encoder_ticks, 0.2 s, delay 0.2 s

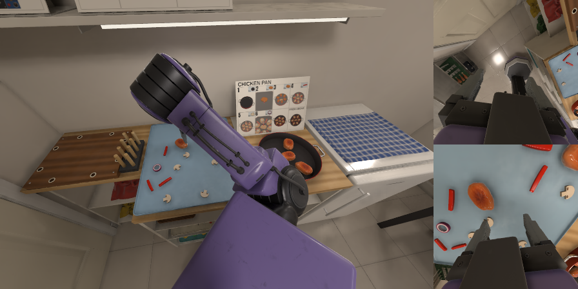R joints 131 -12 -37 99 62 -59 -15, 495 -410 86, 2 -1 -100, -36 -93 1, 75. L joints 151 44 50 78 -2 -135 75, 492 320 405, 0 0 -100, 0 -100 0, 94. Torso joints 749. Base. Head -54 49. Camera 96 -63 612, 39 -54 -75, -81 -58 0
3539,1915,1627,3175,2750,1373,1879,75,3769,2545,2617,2937,2028,511,2901,94,749,0,0,2048,1430,2602

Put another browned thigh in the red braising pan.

3433,1934,1657,2964,2732,1300,1943,75,3770,2544,2616,2936,2030,509,2902,94,748,0,0,2048,1430,2602
